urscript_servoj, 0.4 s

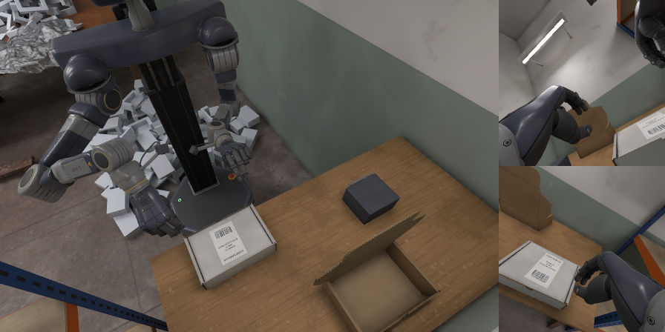R joints 47 74 -69 108 52 -79 56, 535 -138 1021, 11 21 -97, 99 0 11, 5, tips 15 37 124, 24 56 125, 7 57 125, -10 40 66, -21 39 59. L joints -9 -12 -25 120 -90 -32 76, 478 78 1012, 91 2 -41, -41 -1 -91, 26, tips 15 -26 124, 24 -67 126, 7 -67 125, -10 -40 66, -22 -39 59. Torso joints 549. Base. Camera 905 -52 1643, -57 21 -79, 45 89 -8
servoj([0.8171, 1.2958, -1.2047, 1.8843, 0.8989, -1.3869, 0.9746]) # right
rq_move(242) # right
set_thumb([0.015, 0.037, 0.124]) # right
set_index([0.024, 0.056, 0.125]) # right
set_middle([0.007, 0.057, 0.125]) # right
set_ring([-0.010, 0.040, 0.066]) # right
set_little([-0.021, 0.039, 0.059]) # right
servoj([-0.1488, -0.2125, -0.4309, 2.0867, -1.5782, -0.5500, 1.3252]) # left
rq_move(185) # left
set_thumb([0.015, -0.026, 0.124]) # left
set_index([0.024, -0.067, 0.126]) # left
set_middle([0.007, -0.067, 0.125]) # left
set_ring([-0.010, -0.040, 0.066]) # left
set_little([-0.022, -0.039, 0.059]) # left
set_torso([0.549])
set_base([0.000, 0.000, 0.0000])

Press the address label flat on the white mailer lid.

servoj([0.8929, 1.2941, -1.1716, 1.9572, 0.9448, -1.4231, 0.9525]) # right
rq_move(102) # right
set_thumb([0.015, 0.006, 0.124]) # right
set_index([0.024, 0.087, 0.125]) # right
set_middle([0.006, 0.086, 0.125]) # right
servoj([-0.1274, -0.2912, -0.3673, 2.1636, -1.5516, -0.4598, 1.3111]) # left
rq_move(44) # left
set_thumb([0.015, 0.004, 0.124]) # left
set_index([0.024, -0.098, 0.126]) # left
set_middle([0.007, -0.098, 0.125]) # left
set_little([-0.021, -0.039, 0.059]) # left
set_base([0.000, 0.000, -0.0002])
